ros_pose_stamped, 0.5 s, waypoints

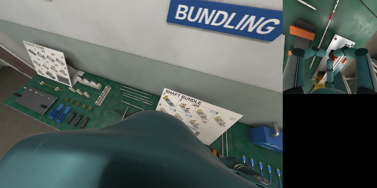R 85 -428 837, -22 4 -97, -96 17 23, 23, tips 0 -19 136, 17 10 136, -17 10 137. Base. Camera 92 17 1524, 46 13 -88, 27 -96 0
pose: {position: {x: 0.0853, y: -0.4284, z: 0.8365}, orientation: {x: 0.636, y: -0.763, z: -0.089, w: 0.072}}
gripper: {position: 0.0226}
thumb: {thumb_x: 0.0000, thumb_y: -0.0193, thumb_z: 0.1364}
index: {index_x: 0.0172, index_y: 0.0099, index_z: 0.1365}
middle: {middle_x: -0.0170, middle_y: 0.0098, middle_z: 0.1366}
base: {forward: 0.0000, left: 0.0000, turn_left: 0.000}

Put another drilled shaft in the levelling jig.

pose: {position: {x: 0.1219, y: -0.5202, z: 0.8269}, orientation: {x: 0.892, y: -0.428, z: -0.063, w: 0.133}}
gripper: {position: 0.0230}
thumb: {thumb_x: 0.0000, thumb_y: -0.0199, thumb_z: 0.1368}
index: {index_x: 0.0169, index_y: 0.0098, index_z: 0.1369}
middle: {middle_x: -0.0168, middle_y: 0.0096, middle_z: 0.1364}
base: {forward: 0.0001, left: 0.0000, turn_left: 0.000}
